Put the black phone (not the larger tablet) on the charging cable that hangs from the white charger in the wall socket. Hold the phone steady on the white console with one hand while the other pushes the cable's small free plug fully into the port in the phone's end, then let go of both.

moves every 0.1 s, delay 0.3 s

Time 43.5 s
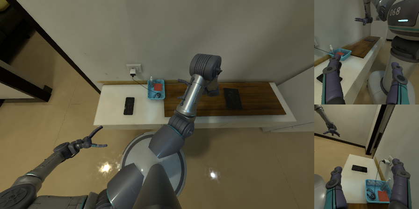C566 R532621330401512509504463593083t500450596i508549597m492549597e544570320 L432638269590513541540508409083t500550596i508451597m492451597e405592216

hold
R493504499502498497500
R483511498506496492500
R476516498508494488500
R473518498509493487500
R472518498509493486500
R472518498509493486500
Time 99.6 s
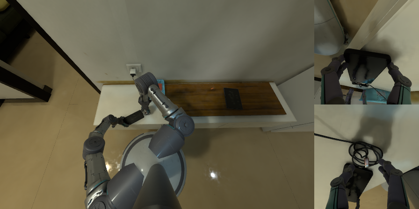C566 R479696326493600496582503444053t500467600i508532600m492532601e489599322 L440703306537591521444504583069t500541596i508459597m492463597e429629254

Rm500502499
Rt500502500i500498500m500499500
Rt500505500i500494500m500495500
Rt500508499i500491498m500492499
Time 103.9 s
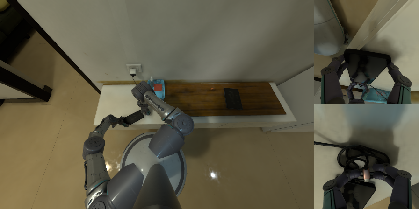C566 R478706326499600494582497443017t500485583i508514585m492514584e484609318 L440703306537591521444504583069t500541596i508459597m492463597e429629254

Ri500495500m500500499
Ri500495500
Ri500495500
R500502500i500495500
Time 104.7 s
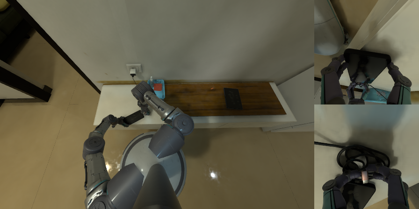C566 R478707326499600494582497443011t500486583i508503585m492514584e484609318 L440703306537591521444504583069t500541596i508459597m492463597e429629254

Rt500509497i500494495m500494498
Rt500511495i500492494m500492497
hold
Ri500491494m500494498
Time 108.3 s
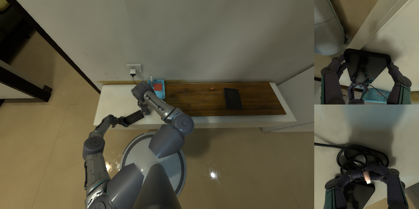C566 R478706326499600493582497443005t500489583i508502585m492510582e484609318 L440703306537591521444504583069t500541596i508459597m492463597e429629254

R500493500t500508496
R500493500
hold
hold
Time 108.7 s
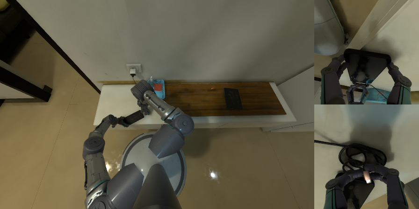C566 R478704326499600494582497443005t500489584i508502586m492509583e484607318 L440703306537591521444504583069t500541596i508459597m492463597e429629254

hold
hold
R500500500502506497500
R500500501504511495500
R500501501505513495500
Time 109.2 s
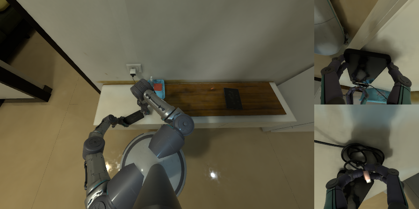C566 R478702326499600494582497443005t500489584i508502586m492509584e484605318 L440703306537591521444504583069t500541596i508459597m492463597e429629254

R500501500505513494500
R500501500505513494500
R500501500505513494500
R499501500504513495500
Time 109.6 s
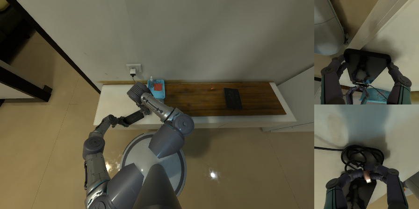C566 R478707323505600498574495433005t500489584i508502586m492509584e479610310 L439707303537591521444504583069t500541596i508459597m492463597e429634251

R498501500504512495500
R496501499504512496500e494507487
R493500497503512497500e497502492
R491500495501509498500e498502495
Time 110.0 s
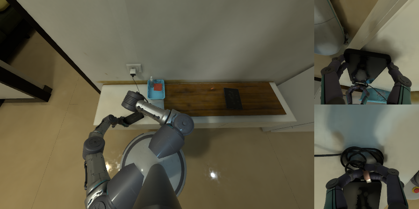C566 R478703326514599503558495418005t500489584i508502586m492509584e473609304 L440703306537591521444504583069t500541596i508459597m492463597e429629254

R490500495500505499500e499500497
R490500495501504500500e500499500
R490499495501503500500e500499501
R490499495500503500500
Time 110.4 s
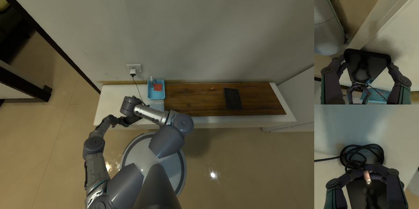C566 R475703325519598505543496410005t500489584i508502586m492509584e471611299 L440703306537591521444504583069t500541596i508459597m492463597e429629254

R490500494499503500500e500501500
R490500494500503500500e500501501
R491500495500503500500
R491500495500502500500e500501500
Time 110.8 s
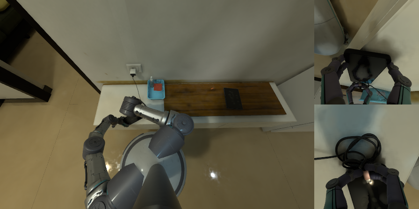C566 R471703323520598504538496408005t500489584i508502586m492509584e471611299 L440703306537591521444504583069t500541596i508459597m492463597e429629254

R493500496500502500500
R496499498
hold
R500500500
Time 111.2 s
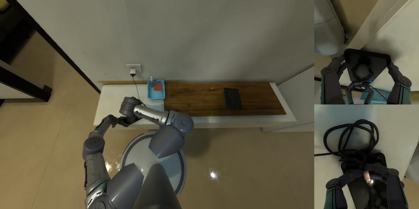C566 R466708317520598503535496407005t500489584i508502586m492509584e471616295 L439707303537591521444504583069t500541596i508459597m492463597e429634251

hold
hold
R503500502
R507500503
R509500504
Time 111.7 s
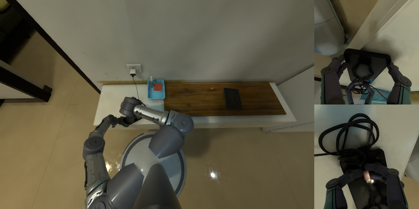C566 R466703320520598503534496406005t500489584i508502586m492509584e471612298 L440703306537591521444504583069t500541596i508459597m492463597e429629254

R510500506
R511499507
R512499507
R512500508
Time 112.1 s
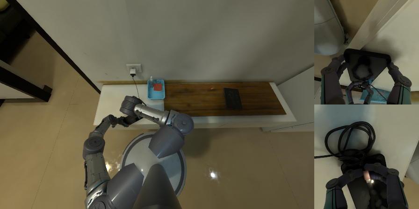C566 R468704321520598503534496406005t500489584i508502586m492509584e472611300 L440703306537591521444504583069t500541596i508459597m492463597e429629254

R512500507e502500504
R511500506
R509500505
R507501505
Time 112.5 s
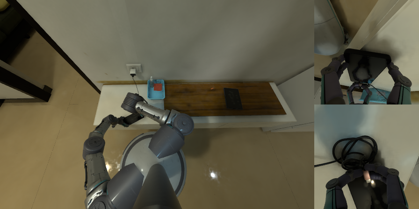C566 R473704325520598503534496406005t500489584i508502586m492509584e473610304 L440703306537591521444504583069t500541596i508459597m492463597e429629254

R506501504
hold
R501500500
hold
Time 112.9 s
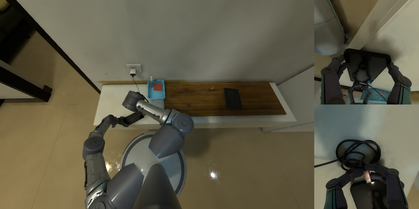C566 R477704327520598503534496406005t500489584i508502586m492509584e474610305 L440703306537591521444504583069t500541596i508459597m492463597e429629254

hold
R500501500504500499500
R500502500508501498500
R500503500506501499500
R500503499
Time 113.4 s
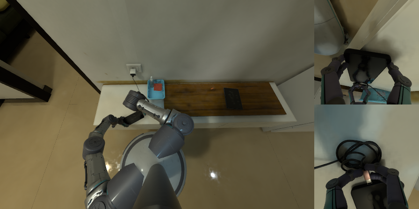C566 R478704328520598504534497406005t500489584i508502586m492509584e475610306 L440703306537591521444504583069t500541596i508459597m492463597e429629254

R499502499
R498502499
R498501499
R498500499
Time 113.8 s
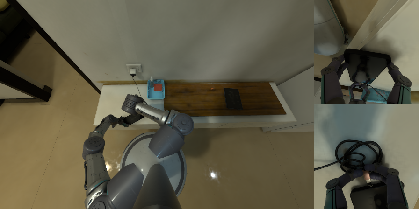C566 R478705328522597510533503406005t500489584i508502586m492509584e473612302 L440703306537591521444504583069t500541596i508459597m492463597e429629254

hold
R499500499
hold
hold
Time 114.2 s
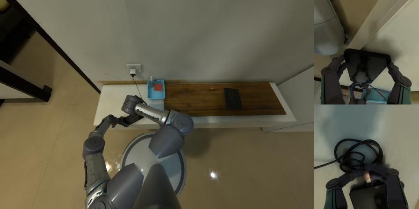C566 R477706327522597510533503406005t500489584i508502586m492509584e473613302 L440703306537591521444504583069t500541596i508459597m492463597e429629254

hold
R500500500499500499500
R500500500498500499500
R500500500498500500500
hold
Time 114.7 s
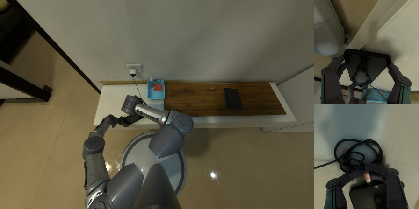C566 R477706327522597510533502406005t500489584i508502586m492509584e473613301 L440703306537591521444504583069t500541596i508459597m492463597e429629254

hold
R499501499
R498501499
R498500499
R498500499t500509495i500490494m500495498
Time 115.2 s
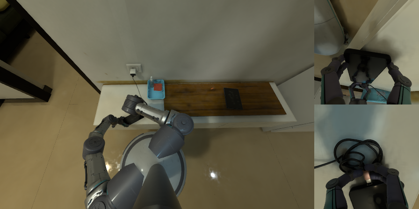C566 R477706327523597508533500406005t500489584i508502586m492509584e473613302 L440703306537591521444504583069t500541596i508459597m492463597e429629254

R498500499t500510494i500489493m500494497
R498500499t500511493i500488492
R498500499
R498500499m500493496
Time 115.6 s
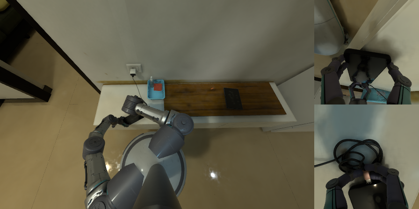C566 R476706327523597508533500406005t500489584i508502586m492509584e473613301 L440703306537591521444504583069t500541596i508459597m492463597e429629254

R497500498
hold
hold
hold
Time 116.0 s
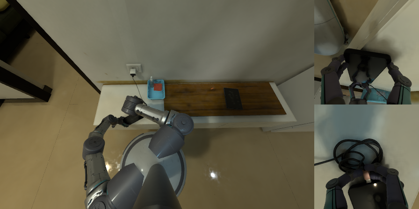C566 R476706326523597508533500406005t500489584i508502586m492509584e472614301 L440703306537591521444504583069t500541596i508459597m492463597e429629254

R498500498500499500500
R497500498500498500500
R497500498500498500500
R497500498500498500500
R497500498500498500500
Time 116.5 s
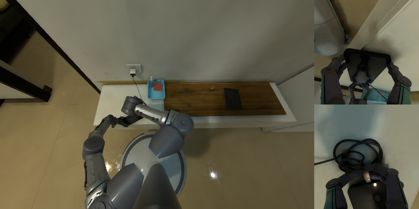C566 R475706326523597508533500406005t500489584i508502586m492509584e472614301 L439703306537591521444504583069t500541596i508459597m492463597e429629254

R496500498500498500500 L503500501
R496500498500498500500
R496500498500498500500
hold
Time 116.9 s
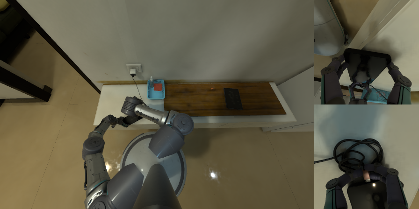C566 R475706326523597509536500407005t500489584i508502586m492509584e472614300 L439703306537591521444504583069t500541596i508459597m492463597e429629254

hold
R497500498500499500500
R496500498500498500500
hold
R496500498500498500500
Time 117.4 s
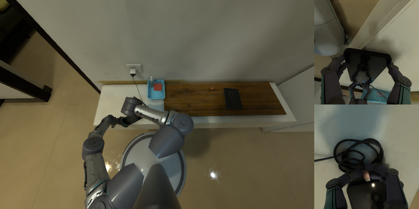C566 R474706326523597509538500407005t500489584i508502586m492509584e472614300 L439703306537591520444504583069t500541596i508459597m492463597e429629254

R495500498
R495500498500498501500 Lt500467496m500523498
R495500498500497501500
hold
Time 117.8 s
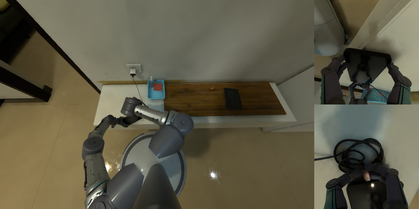C566 R474706326523597510540500408005t500489585i508502586m492509584e472614299 L439703306537591520444504583069t500541596i508459597m492463597e429629254

R496500497500499500500
hold
hold
hold
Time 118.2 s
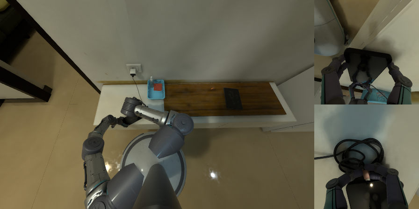C566 R474706326522597510543500410005t500489584i508502587m492509584e472614299 L439703306537591520444504583069t500542596i508460597m492463597e429629254

Li500534497
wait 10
R499500499t500510493i500490493m500495497
R501500500t500505496i500498496m500498498
R502500501t500499499i500508498m500503500
R502500501t500497500i500511499m500504501
R502500501t500496500i500511499m500504501
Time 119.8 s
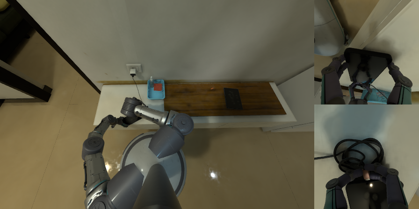C566 R474706326522597510543500410005t500489585i508502587m492509584e472614299 L439703306537591520444504583069t500542596i508460597m492463597e429629254

R502500501499499500500i500509499m500503501
R502500501498497503500t500497500i500507499
R501500500497495506500i500505500m500502500
R502500500496493507500t500499501m500501500
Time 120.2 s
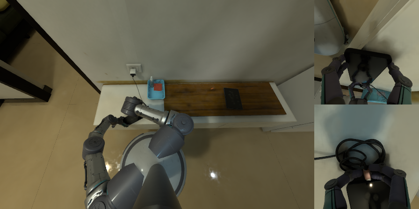C566 R474711323521597511544500410012t500487584i508510585m492512585e472618297 L439707303537591521444504583069t500542596i508460597m492463597e429634251

R502500500496493507500t500500501i500502501m500499500
R502500500496494506500t500502500i500503501e509494514
R502500500497495505500t500506498i500498500m500496498
R501500500t500509496i500494498m500494497
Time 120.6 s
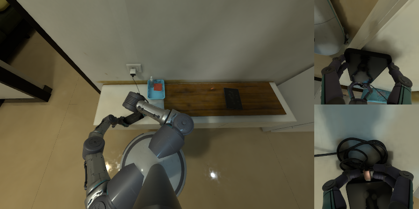C566 R475711323514599507550499413019t500485584i508516583m492514585e474616303 L440707303537591521444504583069t500542596i508460597m492463597e429634251

R500500500500499501500t500510494i500492497m500493496
Rt500507497m500495498
Rt500502500i500499501m500498500
Rt500498501i500503502m500500501 L500500500500500500500
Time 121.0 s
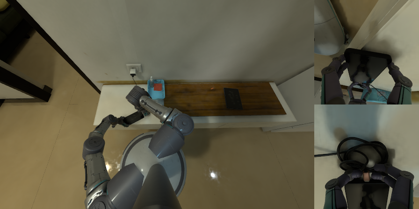C566 R476706326506600504556500417012t500489583i508515584m492511583e478610311 L440703306537591521444504583069t500542596i508460597m492463597e429629254

Rt500499501
Rt500502499i500500501m500497500
Rt500508495i500494498m500493497
Rt500513491i500490495m500489494
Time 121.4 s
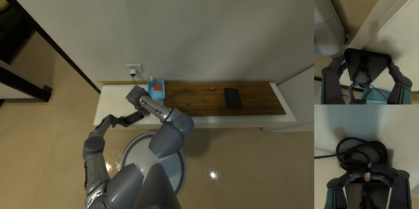C566 R476706326506600504556500417009t500490583i508512583m492510584e478610311 L440703306537591520445504583069t500542596i508460597m492463597e429629254

R500501499t500514490i500489494m500487493
Ri500492496m500486492
Rt500514489
Ri500491496
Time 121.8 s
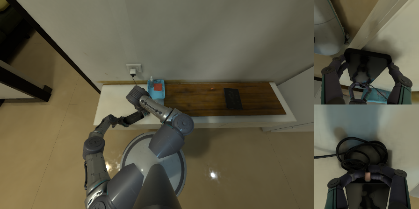C566 R476706326506600504556500417006t500492583i508508582m492510584e478610311 L440703306537591520445504583069t500542596i508460597m492463597e429629254

R499500498i500491495
R497501498
R496501497
R495500496
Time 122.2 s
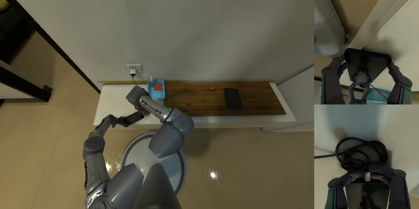C566 R476706326506600504556500417005t500492583i508508583m492510585e478610311 L440703306537591520445504583069t500542596i508460597m492463597e429629254

R494501496
R494501496
R494500496t500515488i500491495m500485491
R493501496
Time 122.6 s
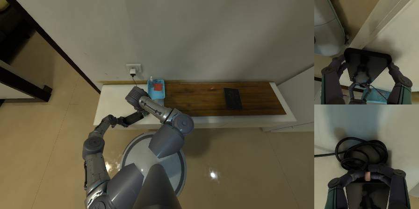C566 R474706326506600504556500417005t500492583i508508583m492510585e478610310 L439703306537591520445504583069t500542596i508460597m492463597e429629254

R494501496
R494501495
hold
R497501497
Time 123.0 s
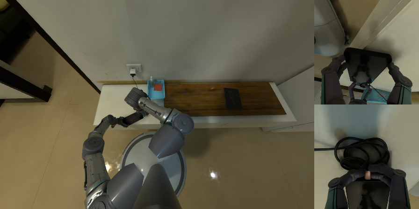C566 R473706325506600504556500417005t500492584i508508583m492510585e477610309 L439703306537591520445504583069t500542596i508460597m492463597e429629254

R500501499
R503501501 Li500533498m500523499
R504501502
R504501502
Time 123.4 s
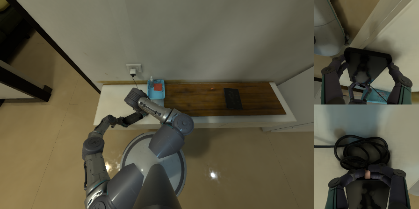C566 R473706325506600504556500417005t500492584i508508583m492510585e476610309 L439703306537591520445504583069t500542596i508460597m492463597e429629254

R504501501
R503501501e500502500
Re499503499
R501501500
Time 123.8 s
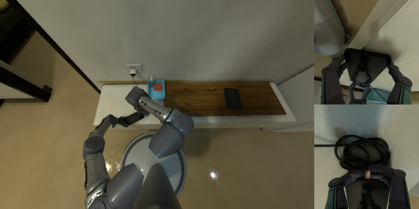C566 R474711323506600504556500417005t500492584i508508583m492510585e477614307 L440707303537590520444504583069t500541596i508460597m492463597e429634251

hold
hold
Rt500514488i500491495 Lt500479500i500521500m500514500
Rt500508493i500496498m500492495 Lt500496501i500504501m500502501
R500501499t500497499i500504501m500501498 Lt500501500i500499500m500499500
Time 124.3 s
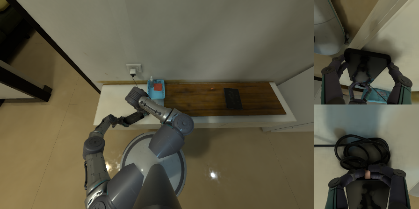C566 R475706326506600504556500417005t500492584i508508583m492510585e477610310 L440703306538590520445504583069t500541596i508459597m492463597e430629254

Rt500492500i500508502m500505499
Rt500491501i500509503m500506500 Lt500501500i500500501m500499500
R500500500t500491501i500509503m500505501 Lt500501500m500498500
Rt500493501i500508503 Lt500504500i500497501m500495500
Ri500508502m500501500 Lt500507500i500495500m500489500
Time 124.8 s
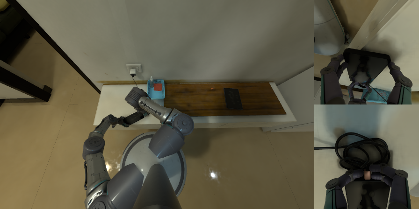C566 R475706326506600504556500417011t500488583i508510583m492512584e477610310 L440703306537591520445504583072t500543596i508457597m492462597e429629254

Ri500507502 Lm500487499
Li500498499
Lm500499500
Rt500499501i500504502
